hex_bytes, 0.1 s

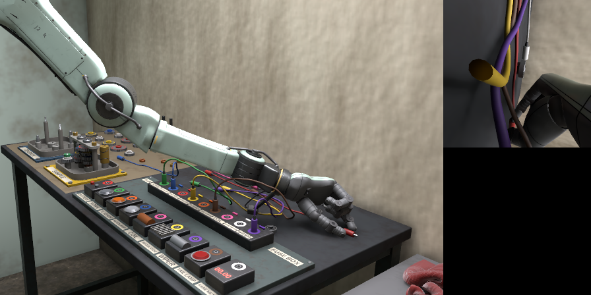R 293 462 989, 60 50 -63, 75 -8 65, 9, tips 19 36 148, 21 76 150, 8 53 89, -13 48 80. Base. Camera 476, 1 27 96, 100 -2 0

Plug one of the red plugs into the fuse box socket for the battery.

81C800802800800800F1F7F38277F38017CE800800800800800800800800800800
